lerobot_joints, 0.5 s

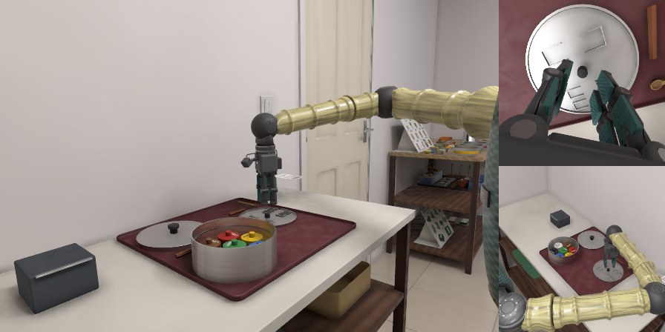R joints 101 54 74 105 94 82 12, 732 -284 75, 0 -1 -100, 62 -79 0, 36. Torso joints 587. Base. Camera 325 672 361, 43 -89 -17, -90 -43 -4
{"j1.pos": 101.2, "j2.pos": 54.3, "j3.pos": 74.4, "j4.pos": 105.5, "j5.pos": 94.4, "j6.pos": 82.5, "j7.pos": 12.0, "grip.pos": 32, "t1.pos": 586.9, "forward.pos": 0.0, "left.pos": 0.0, "turn_left.pos": 0.0}

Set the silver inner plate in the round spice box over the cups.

{"j1.pos": 100.5, "j2.pos": 54.2, "j3.pos": 73.9, "j4.pos": 105.3, "j5.pos": 93.7, "j6.pos": 81.5, "j7.pos": 12.0, "grip.pos": 27, "t1.pos": 586.9, "forward.pos": -0.1, "left.pos": 0.0, "turn_left.pos": 0.0}
